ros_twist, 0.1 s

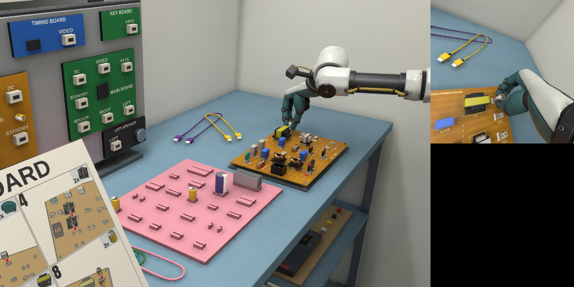R 434 -620 45, 8 4 -100, 55 -83 1, 6, tips 15 35 124, 24 55 125, 6 58 125, -10 42 56, -22 41 51. Base. Camera 420 589 489, 17 -90 -40, -98 -20 3

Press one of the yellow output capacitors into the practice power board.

twist: {linear: {x: 0.002, y: 0.003, z: -0.016}, angular: {x: 0.00, y: 0.00, z: 0.00}}
gripper: {position: 0.000}
thumb: {thumb_x: 0.000, thumb_y: 0.000, thumb_z: 0.000}
index: {index_x: 0.000, index_y: 0.000, index_z: 0.000}
middle: {middle_x: 0.000, middle_y: 0.000, middle_z: 0.000}
ring: {ring_x: 0.000, ring_y: 0.000, ring_z: 0.000}
little: {little_x: 0.000, little_y: 0.000, little_z: 0.000}
cmd_vel: {linear: {x: 0.000, y: 0.000}, angular: {z: 0.00}}
